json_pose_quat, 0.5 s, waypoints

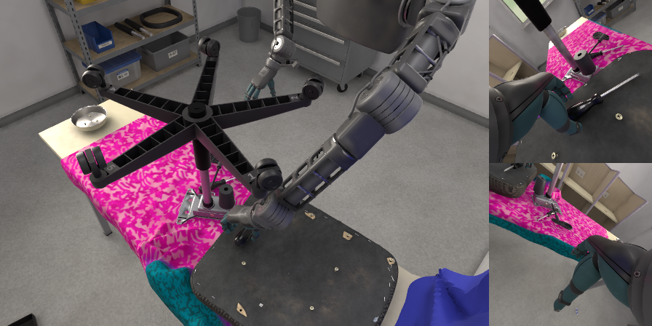R 162 -281 136, 0 0 -100, 100 0 0, 96, tips 15 -12 123, 21 106 124, 4 106 125, -13 107 122. L 583 169 110, 1 0 -100, -31 95 0, 57, tips 15 -11 125, 21 -83 125, 4 -83 125, -12 -84 122. Base. Camera 940 666 1023, -41 -57 -71, -81 59 0
{"right": {"position": [0.162, -0.281, 0.136], "rotation": [0.002, 0.708, 0.706, 0.000], "gripper": 0.096, "thumb": [0.015, -0.012, 0.123], "index": [0.021, 0.106, 0.124], "middle": [0.004, 0.106, 0.125], "ring": [-0.013, 0.107, 0.122]}, "left": {"position": [0.583, 0.169, 0.110], "rotation": [0.005, -0.159, 0.987, 0.000], "gripper": 0.057, "thumb": [0.015, -0.011, 0.125], "index": [0.021, -0.083, 0.125], "middle": [0.004, -0.083, 0.125], "ring": [-0.012, -0.084, 0.122]}, "base": [0.000, 0.000, 0.000]}

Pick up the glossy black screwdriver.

{"right": {"position": [0.162, -0.282, 0.136]}, "left": {"position": [0.583, 0.168, 0.104], "thumb": [0.015, -0.010, 0.125], "ring": [-0.013, -0.083, 0.122]}}
